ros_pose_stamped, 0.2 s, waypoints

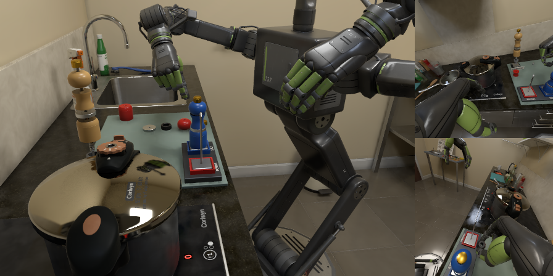R 435 26 220, -33 14 -93, 45 89 -3, 7, tips 15 31 124, 15 62 125, 7 45 63, -10 43 56, -22 41 51. L 336 371 298, 0 -38 -93, -100 0 0, 70, tips 15 -4 124, 21 -89 125, 4 -89 125, -13 -90 122, -27 -92 108. Base. Camera 747 791 487, -40 -80 -44, -89 45 0
right_pose: {position: {x: 0.4351, y: 0.0263, z: 0.2200}, orientation: {x: -0.228, y: -0.957, z: -0.030, w: 0.179}}
right_gripper: {position: 0.0071}
right_thumb: {thumb_x: 0.0153, thumb_y: 0.0312, thumb_z: 0.1243}
right_index: {index_x: 0.0154, index_y: 0.0617, index_z: 0.1251}
right_middle: {middle_x: 0.0068, middle_y: 0.0448, middle_z: 0.0630}
right_ring: {ring_x: -0.0104, ring_y: 0.0427, ring_z: 0.0559}
right_little: {little_x: -0.0219, little_y: 0.0415, little_z: 0.0510}
left_pose: {position: {x: 0.3358, y: 0.3708, z: 0.2979}, orientation: {x: 0.694, y: -0.694, z: 0.138, w: 0.135}}
left_gripper: {position: 0.0705}
left_thumb: {thumb_x: 0.0152, thumb_y: -0.0037, thumb_z: 0.1244}
left_index: {index_x: 0.0208, index_y: -0.0893, index_z: 0.1252}
left_middle: {middle_x: 0.0040, middle_y: -0.0891, middle_z: 0.1250}
left_ring: {ring_x: -0.0128, ring_y: -0.0898, ring_z: 0.1218}
left_little: {little_x: -0.0274, little_y: -0.0920, little_z: 0.1082}
base: {forward: 0.0000, left: 0.0000, turn_left: 0.000}

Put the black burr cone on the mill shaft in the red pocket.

right_pose: {position: {x: 0.4411, y: 0.0716, z: 0.2148}, orientation: {x: -0.207, y: -0.962, z: -0.026, w: 0.176}}
right_gripper: {position: 0.0000}
right_thumb: {thumb_x: 0.0163, thumb_y: 0.0501, thumb_z: 0.1183}
right_index: {index_x: 0.0184, index_y: 0.0447, index_z: 0.1191}
right_middle: {middle_x: 0.0068, middle_y: 0.0449, middle_z: 0.0630}
right_ring: {ring_x: -0.0107, ring_y: 0.0431, ring_z: 0.0557}
right_little: {little_x: -0.0213, little_y: 0.0407, little_z: 0.0512}
left_pose: {position: {x: 0.3356, y: 0.3706, z: 0.2982}, orientation: {x: 0.694, y: -0.694, z: 0.138, w: 0.135}}
left_gripper: {position: 0.0708}
left_thumb: {thumb_x: 0.0154, thumb_y: -0.0032, thumb_z: 0.1244}
left_index: {index_x: 0.0209, index_y: -0.0892, index_z: 0.1252}
left_middle: {middle_x: 0.0040, middle_y: -0.0889, middle_z: 0.1250}
left_ring: {ring_x: -0.0128, ring_y: -0.0897, ring_z: 0.1218}
left_little: {little_x: -0.0274, little_y: -0.0922, little_z: 0.1086}
base: {forward: 0.0001, left: 0.0002, turn_left: 0.000}
